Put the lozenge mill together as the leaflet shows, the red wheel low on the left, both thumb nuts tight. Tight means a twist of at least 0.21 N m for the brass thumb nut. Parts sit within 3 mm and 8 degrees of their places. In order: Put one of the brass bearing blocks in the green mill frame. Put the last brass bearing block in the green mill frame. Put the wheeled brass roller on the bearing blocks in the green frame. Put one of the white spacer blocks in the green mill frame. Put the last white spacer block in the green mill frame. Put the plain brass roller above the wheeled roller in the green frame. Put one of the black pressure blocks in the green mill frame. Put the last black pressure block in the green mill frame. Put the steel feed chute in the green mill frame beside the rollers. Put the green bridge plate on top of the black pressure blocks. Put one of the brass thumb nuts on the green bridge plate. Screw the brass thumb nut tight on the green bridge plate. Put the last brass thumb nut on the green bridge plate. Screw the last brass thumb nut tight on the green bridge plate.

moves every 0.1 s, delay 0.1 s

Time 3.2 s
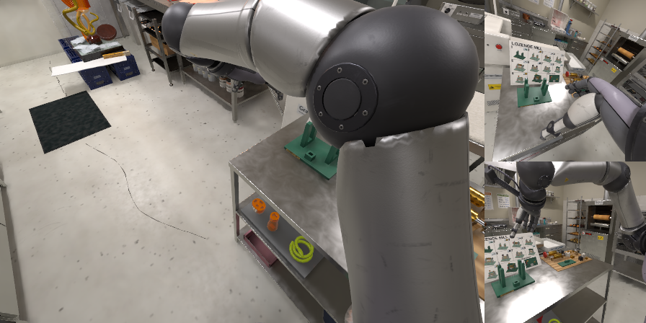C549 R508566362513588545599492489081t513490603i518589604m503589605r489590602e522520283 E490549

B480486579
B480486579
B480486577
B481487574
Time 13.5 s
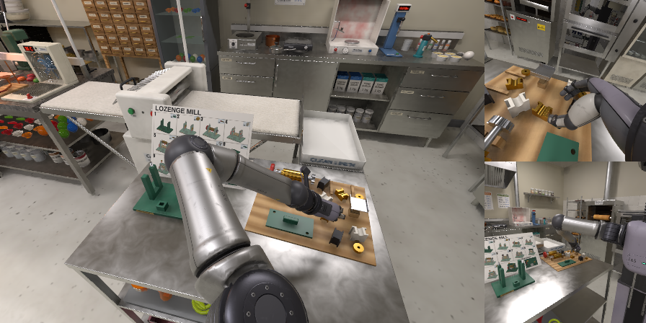C540 R567643359526582551589500455042t513512605i520566606m505567605r492534556e473567332 E422540

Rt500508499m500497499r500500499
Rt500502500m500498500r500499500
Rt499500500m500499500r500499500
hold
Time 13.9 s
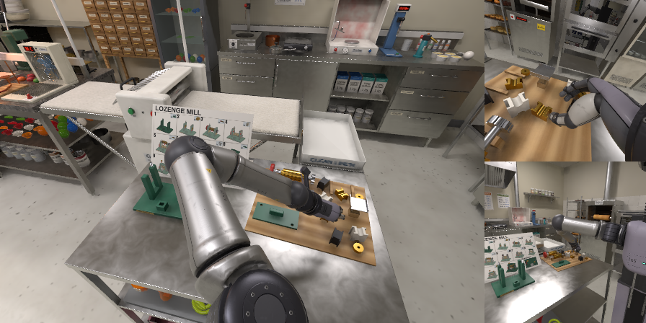C540 R567643359526582551589500455035t513516604i519563606m505564605r492534555e473568332 E422540

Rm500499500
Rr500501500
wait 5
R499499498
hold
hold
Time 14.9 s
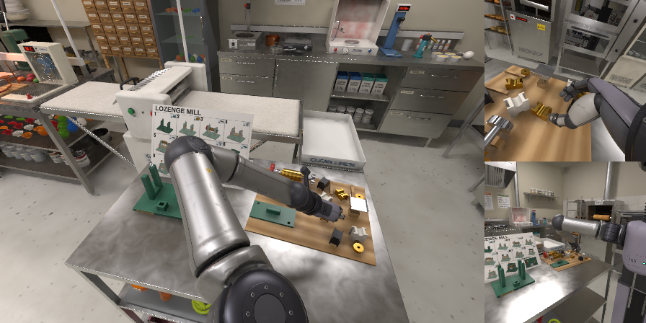C540 R567643359526582551589500455035t512515604i519563606m505563605r492534556e473568332 E422540

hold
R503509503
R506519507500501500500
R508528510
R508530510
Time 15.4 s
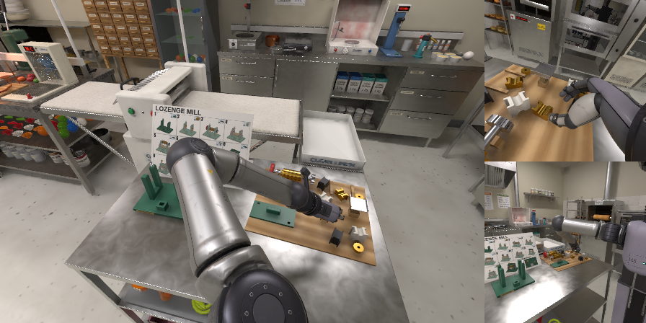C540 R568645360526582551589500455035t512515604i519563606m505563605r492534556e475570333 E422540

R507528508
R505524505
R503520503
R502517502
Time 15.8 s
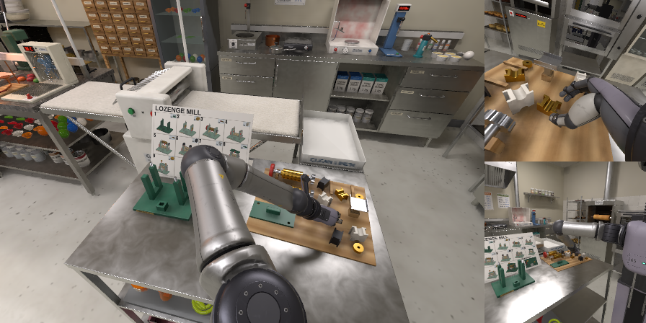C540 R570655363526582551589500454035t512515604i519563606m505563605r492534556e479576335 E422540

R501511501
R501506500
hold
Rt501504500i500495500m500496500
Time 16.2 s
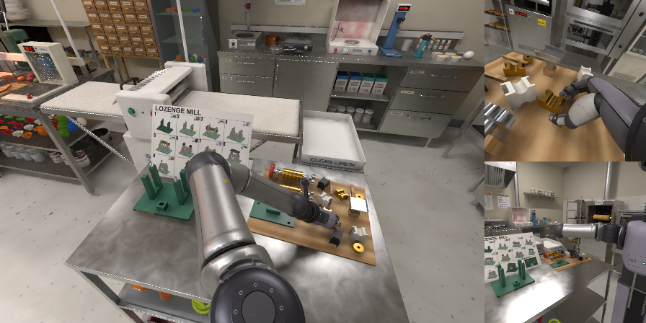C540 R571660364526582551589500454035t512515604i519563606m505563605r492534556e481580335 E422540

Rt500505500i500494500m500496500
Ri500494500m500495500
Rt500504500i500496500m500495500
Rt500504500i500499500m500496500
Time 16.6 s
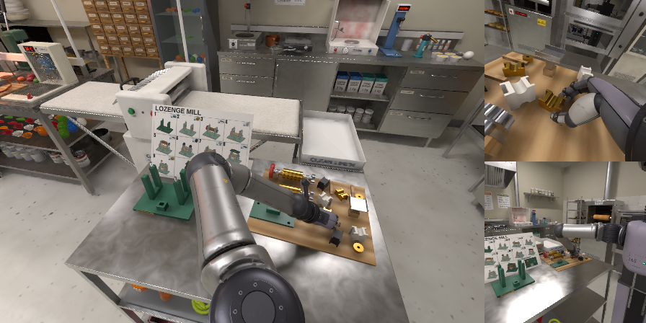C540 R571660364526582551589500454027t512519604i520558606m505559605r492534556e481580335 E422540

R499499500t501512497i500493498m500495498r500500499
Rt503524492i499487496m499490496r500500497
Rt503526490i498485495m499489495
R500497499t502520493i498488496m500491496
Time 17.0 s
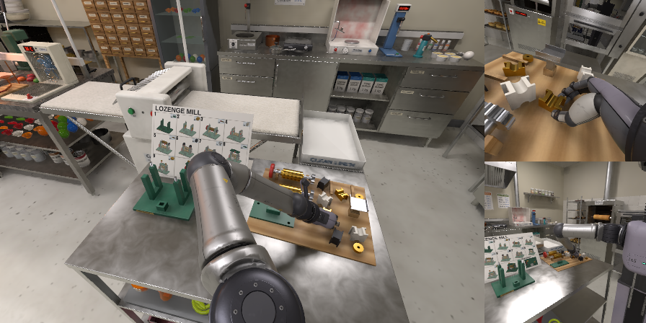C540 R571660364526582551589500454022t513522604i520556605m505557605r492534554e481580335 E422540

R499489499t502518494i498489497m500492497r500500498
R499479499t502517495i499490497r500500498
R499470499t502516495i499491497m500494498r500500498
R500467499t502514496m500495498r500500498
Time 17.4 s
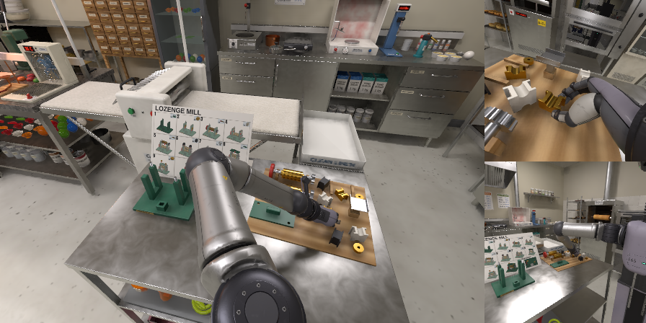C540 R571656364526582551589500454022t512522604i519556605m505557604r492534551e481577335 E422540

R500475498i499491498r500500498
R500486498t502516495m499493498r500500498
R500494499t502520493i499488496m499492497r500501498
Rt502521493m499491497
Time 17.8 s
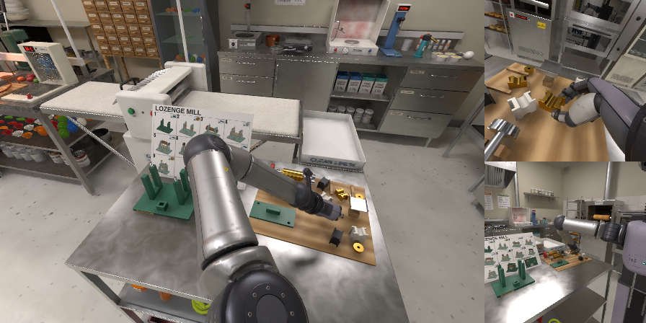C540 R571649364526582551589500454022t512522604i519557606m505557604r492534549e481569335 E422540

Rt502523492i499485495m500489496r500501499
Rt503524492m500488496r500501499
R495494499501500499500
R486486500501499499500t504523492i498487496m499490496
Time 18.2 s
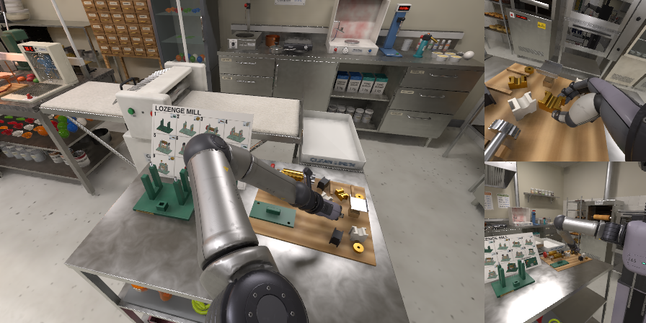C540 R571649364526582551589500454021t511522604i521555605m505556604r492536547e481568335 E422540

R472478502502497499500t504521493i498489497m499491497
R457473504502496499500t504519494i498490497m500492497
R445472506502495498500t503517495m500493498
R437473508502496499500t502516495i498491497m500494498
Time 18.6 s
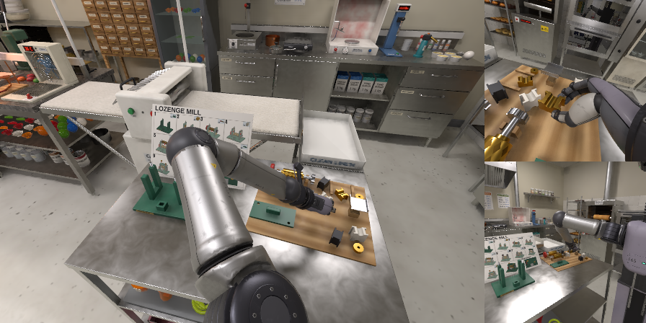C540 R561642365525581553590500457022t512522604i520556605m505556604r492536547e475563331 E422540

R435474508502496499500t502515496i499491498e487450471
R434476509502496499500e490454470
R433477508502496499500e492462471
R432479509e495467473
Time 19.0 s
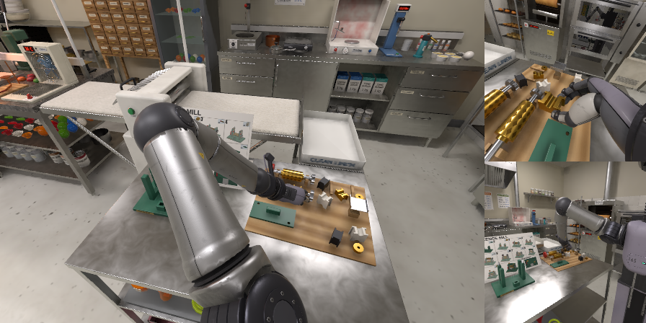C540 R540634369524579556592499461022t512521604i520556606m505556605r492536547e469547322 E422540

R431479509501497500500
R431480509501497500500t502514497m500495499
R431481509502497500500i498492498
R431482508502497499500
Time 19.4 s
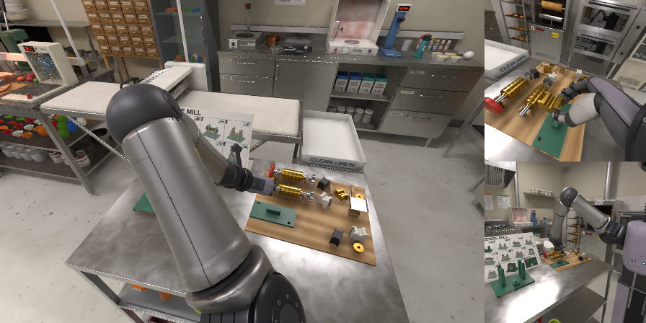C540 R517627372523578558593499464022t512521604i520556606m505556605r492536547e468536313 E422540

R431483508502497499500t503513497
R431483508501497499500t502512497i499492498m500496499e489499489
R431484509501496500500t502511497i500493498e487503491
R431485509501496500500t502510497
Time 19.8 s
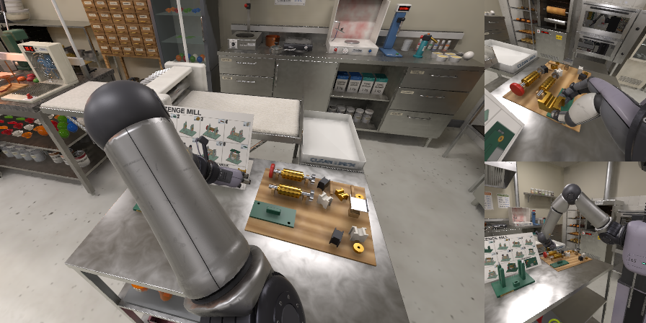C540 R494622376522577560595499468023t513521605i519556606m505557605r492536547e465533308 E422540

R431486508502496500500m500497499
R431487508502496500500t502511497m500496499
R430488508502496500500t502515496i499492497m500495498
R430490509502496500500t502518495i498490497m499493498e479524499
